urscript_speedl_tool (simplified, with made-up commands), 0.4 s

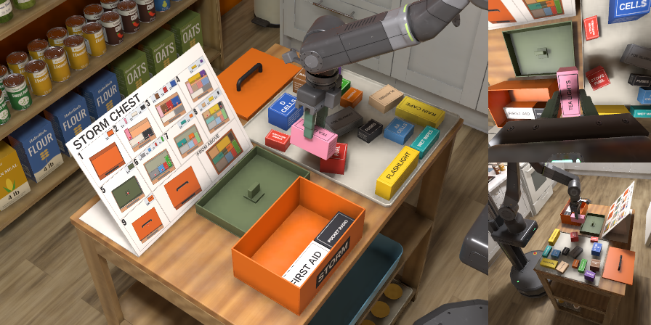R 113 1035 1122, -8 99 -10, 60 13 79, 37. Camera 1215, -3 71 70, 100 4 0

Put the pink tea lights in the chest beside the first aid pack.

speedl(in_tool([-0.056, -0.233, 0.031, 0.09, 0.01, 0.00]), a=5)
rq_move(183)
